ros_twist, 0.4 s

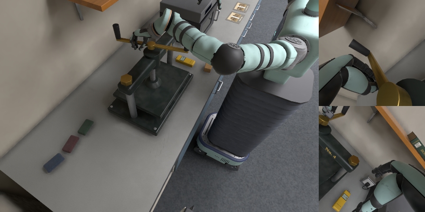R 398 80 459, 0 0 -100, 100 0 0, 81, tips 13 -10 103, 18 89 104, 3 90 105. L 600 384 352, 22 14 -96, -95 -19 -25, 5, tips 12 -31 105, 17 -46 105, 3 -50 106. Camera 173 946 894, 28 -49 -82, -87 -49 0

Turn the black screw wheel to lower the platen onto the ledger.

right_twist: {linear: {x: -0.001, y: 0.002, z: 0.000}, angular: {x: 0.00, y: 0.00, z: 0.00}}
right_gripper: {position: 0.081}
right_thumb: {thumb_x: 0.000, thumb_y: 0.000, thumb_z: 0.000}
right_index: {index_x: 0.000, index_y: 0.000, index_z: 0.000}
right_middle: {middle_x: 0.000, middle_y: 0.000, middle_z: 0.000}
left_twist: {linear: {x: 0.019, y: -0.109, z: 0.001}, angular: {x: -0.45, y: -0.09, z: -0.07}}
left_gripper: {position: 0.005}
left_thumb: {thumb_x: 0.004, thumb_y: -0.002, thumb_z: -0.001}
left_index: {index_x: 0.001, index_y: 0.006, index_z: -0.003}
left_middle: {middle_x: 0.000, middle_y: 0.000, middle_z: 0.000}
